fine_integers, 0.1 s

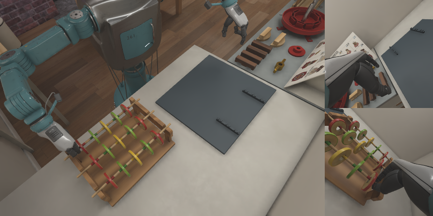R 556 -527 105, 0 0 -100, 99 13 0, 0, tips 16 36 125, 16 55 126, 6 45 67. L 567 248 171, 0 0 -100, -98 -17 0, 48, tips 15 -4 125, 15 -90 125, 7 -44 74. Base. Camera 979 -421 742, -47 30 -83, 62 78 -7
55585,-52729,10450,-20752,-23578,-22,0,1553,3581,12468,1623,5474,12599,648,4451,6673,56743,24804,17114,24051,-20197,17,4785,1467,-395,12455,1465,-8991,12544,652,-4369,7396,0,0,0

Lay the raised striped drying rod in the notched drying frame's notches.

55595,-52711,10492,-20750,-23579,-22,20,1555,3421,12471,1646,5537,12582,649,4452,6662,56741,24807,17117,24052,-20197,20,4783,1478,-361,12451,1473,-8935,12542,653,-4370,7408,14,-8,-2
